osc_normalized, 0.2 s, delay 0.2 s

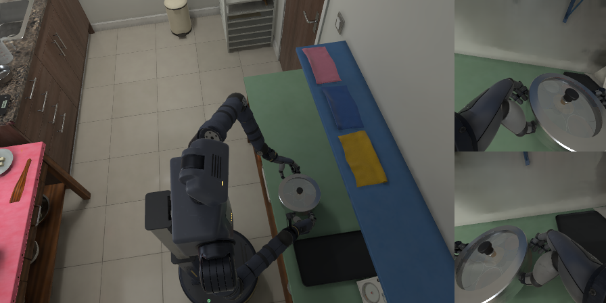R 476 76 896, 13 75 -65, 99 -17 0, 57, tips 14 10 125, 21 83 125, 4 81 125, -13 83 122, -28 85 109. L 467 278 895, 18 -73 -66, -97 -24 0, 57, tips 4 -14 123, 15 -92 124, 2 -82 125, -12 -78 122, -28 -79 110. Base. Camera 136 -385 2378, 1 51 -86, 99 -12 -6

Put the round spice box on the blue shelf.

[0.023, -0.029, -0.074, 0.000, 0.000, 0.000, 0.13, -0.003, 0.007, -0.002, 0.000, 0.000, 0.000, 0.000, 0.000, 0.000, 0.000, 0.000, 0.000, 0.000, 0.000, 0.000, 0.022, -0.031, -0.073, 0.000, 0.000, 0.000, 0.11, 0.000, 0.000, 0.000, 0.000, 0.000, 0.000, 0.000, 0.000, 0.000, 0.000, 0.000, 0.000, 0.000, 0.000, 0.000, 0.000, 0.000, 0.000]
